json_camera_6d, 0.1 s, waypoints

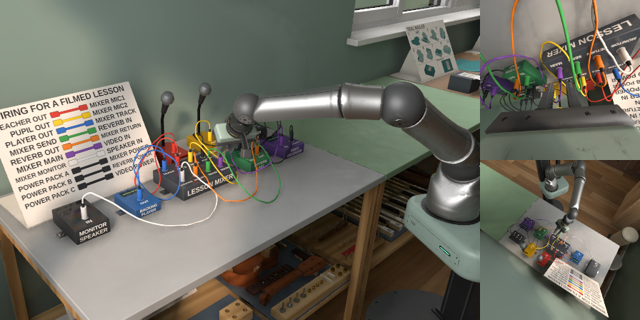R -42 -32 1386, -28 43 86, -92 14 -37, 24. Base. Camera 687, 3 -90 -43
{"arm": {"position": [-0.042, -0.032, 1.386], "rotation": [0.280, 0.892, -0.355, -0.917, 0.140, -0.373], "gripper": 0.024}, "base": [0.000, 0.000, 0.000]}

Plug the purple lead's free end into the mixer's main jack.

{"arm": {"position": [-0.035, -0.064, 1.357], "rotation": [0.277, 0.896, -0.346, -0.918, 0.141, -0.372], "gripper": 0.027}, "base": [0.000, 0.000, 0.000]}
